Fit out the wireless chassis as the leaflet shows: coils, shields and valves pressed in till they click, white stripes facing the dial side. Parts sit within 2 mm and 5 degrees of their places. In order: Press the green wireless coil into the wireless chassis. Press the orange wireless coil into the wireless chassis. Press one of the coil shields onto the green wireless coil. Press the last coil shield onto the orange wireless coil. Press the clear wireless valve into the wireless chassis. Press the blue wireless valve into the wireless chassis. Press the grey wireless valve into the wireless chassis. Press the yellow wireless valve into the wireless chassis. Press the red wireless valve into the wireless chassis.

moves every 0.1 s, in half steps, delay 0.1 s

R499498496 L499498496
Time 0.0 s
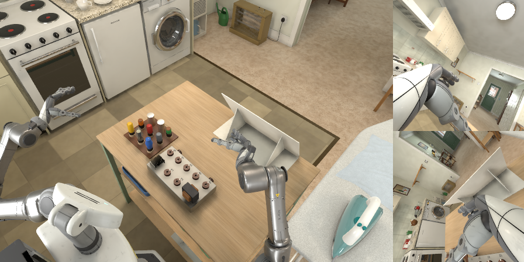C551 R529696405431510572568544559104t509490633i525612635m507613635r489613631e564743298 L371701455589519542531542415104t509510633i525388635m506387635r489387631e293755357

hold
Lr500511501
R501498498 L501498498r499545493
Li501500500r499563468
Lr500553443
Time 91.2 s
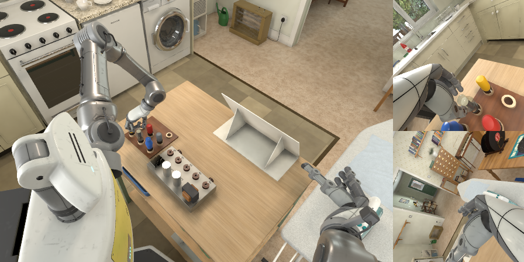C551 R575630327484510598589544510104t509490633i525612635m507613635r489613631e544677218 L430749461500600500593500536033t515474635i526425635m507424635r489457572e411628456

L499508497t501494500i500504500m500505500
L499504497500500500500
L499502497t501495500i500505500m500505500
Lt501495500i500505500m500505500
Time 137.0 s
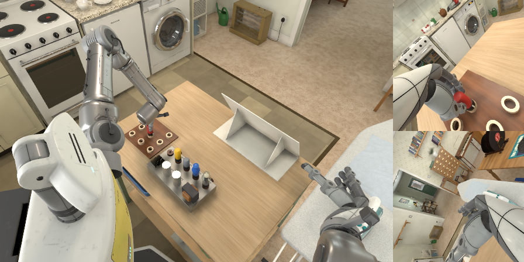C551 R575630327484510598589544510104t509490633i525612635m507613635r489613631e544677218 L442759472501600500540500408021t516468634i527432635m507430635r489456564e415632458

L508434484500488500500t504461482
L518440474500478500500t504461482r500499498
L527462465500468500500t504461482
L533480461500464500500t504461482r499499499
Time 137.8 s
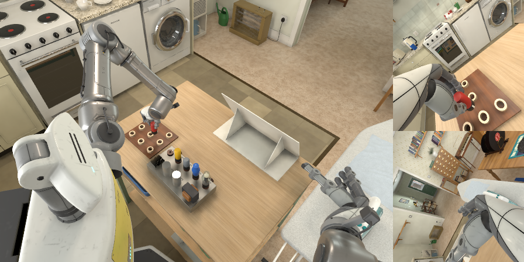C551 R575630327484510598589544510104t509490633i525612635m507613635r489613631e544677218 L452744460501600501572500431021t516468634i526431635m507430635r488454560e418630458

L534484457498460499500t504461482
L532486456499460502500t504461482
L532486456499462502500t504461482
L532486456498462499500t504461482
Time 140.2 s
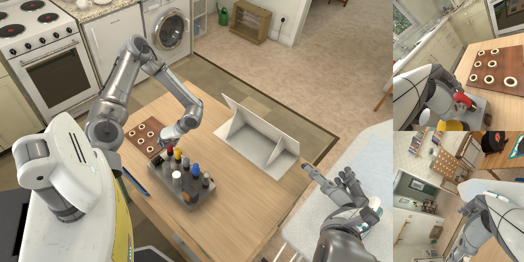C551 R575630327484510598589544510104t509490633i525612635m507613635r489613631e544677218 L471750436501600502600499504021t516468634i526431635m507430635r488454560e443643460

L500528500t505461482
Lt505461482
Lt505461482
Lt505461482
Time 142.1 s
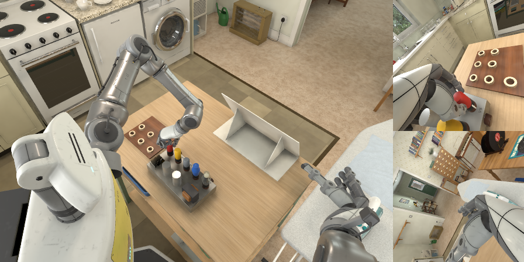C551 R575630327484510598589544510104t509490633i525612635m507613635r489613631e544677218 L471750436501600502600499504025t515470634i526429636m507428635r488454560e443643461

Lt500501500i500499500m500499500
Lt499505500i499496500m500496500r500500501
Lt499507501i499494500m500493500r500502505
Lt499505500m500493499r501503507
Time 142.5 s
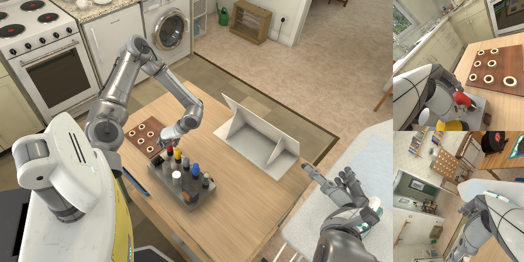C551 R575630327484510598589544510104t509490633i525612635m507613635r489613631e544677218 L471751436501600502600499504030t515472634i526426636m507425635r488454561e443643461

L497496497i500498500m500498500r501503507
L497482497m500502500r500501506
L499464497i500501500r500500504
L499438497t500499501
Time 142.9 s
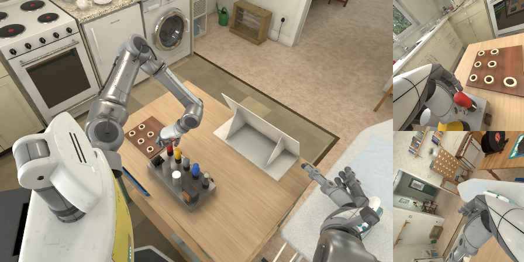C551 R575630327484510598589544510104t509490633i525612635m507613635r489613631e544677218 L471748436501600502600499504037t514476634i525423636m507422635r489457569e442642461

L495420496502500501500
L491412488510500495500
L486414478519500490500t500502500i500498500m500498500
L480430472524500485500t499505500i500495500m500495500
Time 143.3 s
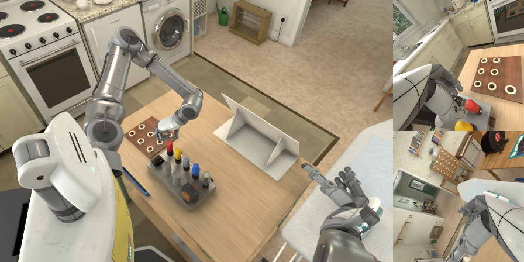C551 R575630327484510598589544510104t509490633i525612635m507613635r489613631e544677218 L470732435504600506600496503036t514475635i525423636m507423635r489457571e435635460

L479448469528500482500t499509499i500492500m500491500
L480460467530500481500t498510500i500490500m500490500
L480464467529500483500t498511500i500489500m500489500
L481466470527500484500t499509500i500491500m500492500
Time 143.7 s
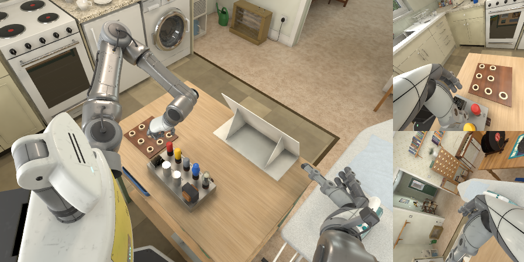C551 R575630327484510598589544510104t509490633i525612635m507613635r489613631e544677218 L467722430518595526598481501056t513485634i525413636m507413635r489457571e428629459

L482470472524498485500
L486478478519498488500
L491486484513500492500
L494492492
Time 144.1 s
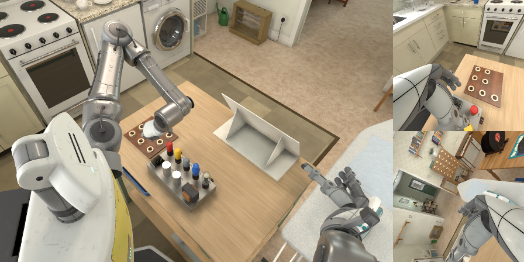C551 R575630327484510598589544510104t509490633i525612635m507613635r489613631e544677218 L464716426527587541596471498069t512492634i525406636m507407635r489457571e429629459

hold
hold
hold
hold
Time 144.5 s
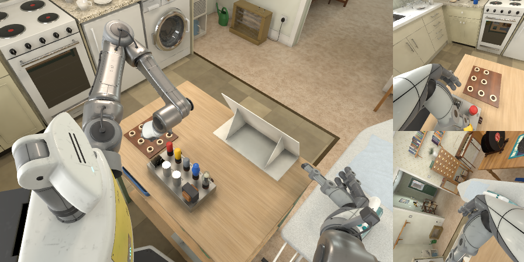C551 R575630327484510598589544510104t509490633i525612635m507613635r489613631e544677218 L464715425528586542596471497069t512492634i525406636m507407635r489457571e431629459

hold
L497498497
hold
hold
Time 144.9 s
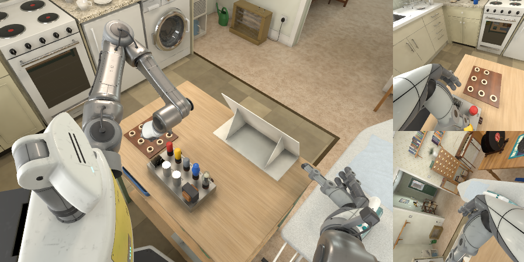C551 R575630327484510598589544510104t509490633i525612635m507613635r489613631e544677218 L464715425528586542596471497069t512492634i525406636m507407635r489457571e431629459

hold
hold
hold
hold
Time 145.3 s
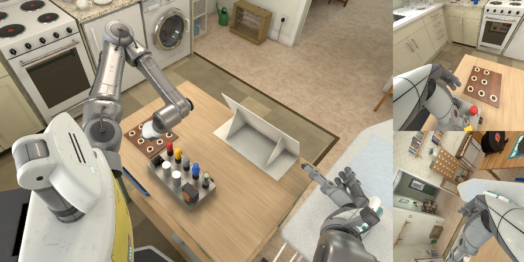C551 R575630327484510598589544510104t509490633i525612635m507613635r489613631e544677218 L464715425528586542596471497069t512492634i525406636m507407635r489457571e431629459

done
